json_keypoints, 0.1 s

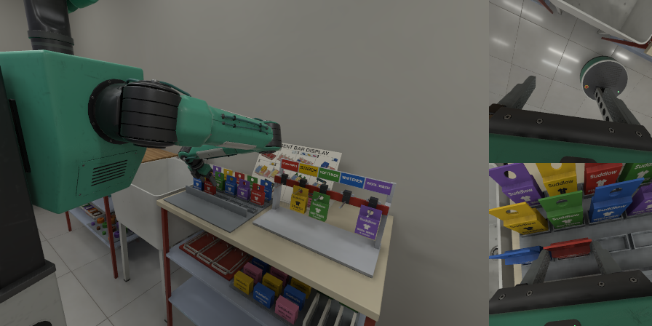R 606 -59 81, 56 -14 -82, -24 -97 0, 70. L 401 503 375, 0 0 -100, 0 -100 0, 110. Base. Camera -276 -592 481, 89 35 -28, 38 -92 6
{"right": {"points": [538.9, -42.6, 178.8, 616.7, -15.7, 80.7, 595.4, -102.7, 80.8]}, "left": {"points": [400.9, 503.2, 494.9, 400.7, 437.7, 375.2, 400.7, 567.7, 374.6]}, "base": [0.0, 0.0, 0.000]}

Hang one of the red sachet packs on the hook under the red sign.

{"right": {"points": [544.3, -44.3, 170.8, 622.2, -17.2, 72.8, 601.0, -104.2, 72.8]}, "left": {"points": [401.0, 503.1, 494.9, 400.7, 437.6, 375.2, 400.7, 567.6, 374.7]}, "base": [-0.1, 0.0, 0.000]}
